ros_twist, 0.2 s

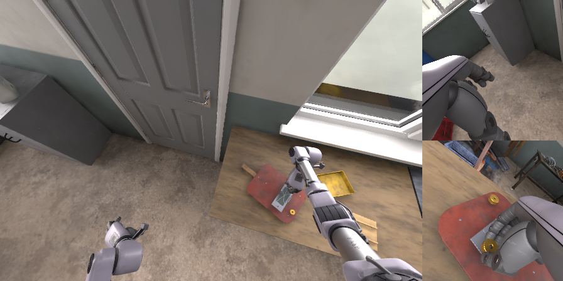R 278 -488 57, 0 0 -100, -82 57 0, 17, tips 15 30 124, 22 62 125, 5 61 125, -12 43 55, -28 40 51. L 294 325 179, 13 2 -99, -61 -79 -9, 96, tips 15 12 123, 26 -105 124, 5 -106 125, -16 -106 122, -40 -102 103. Base. Head -15 63. Camera 221 -16 952, 44 -12 -89, -26 -97 0

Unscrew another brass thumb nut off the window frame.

right_twist: {linear: {x: -0.002, y: 0.002, z: 0.003}, angular: {x: 0.01, y: 0.00, z: 0.04}}
right_gripper: {position: 0.002}
right_thumb: {thumb_x: -0.014, thumb_y: -0.081, thumb_z: 0.045}
right_index: {index_x: 0.000, index_y: 0.050, index_z: 0.020}
right_middle: {middle_x: 0.000, middle_y: 0.043, middle_z: 0.024}
right_ring: {ring_x: 0.000, ring_y: 0.000, ring_z: 0.000}
right_little: {little_x: 0.000, little_y: 0.000, little_z: 0.000}
left_twist: {linear: {x: 0.000, y: 0.000, z: 0.000}, angular: {x: 0.00, y: 0.00, z: 0.00}}
left_gripper: {position: 0.096}
left_thumb: {thumb_x: 0.000, thumb_y: 0.000, thumb_z: 0.000}
left_index: {index_x: 0.000, index_y: 0.000, index_z: 0.000}
left_middle: {middle_x: 0.000, middle_y: 0.000, middle_z: 0.000}
left_ring: {ring_x: 0.000, ring_y: 0.000, ring_z: 0.000}
left_little: {little_x: 0.000, little_y: 0.000, little_z: 0.000}
cmd_vel: {linear: {x: 0.000, y: 0.000}, angular: {z: 0.00}}
head: {pan: 0.00, tilt: 0.00}
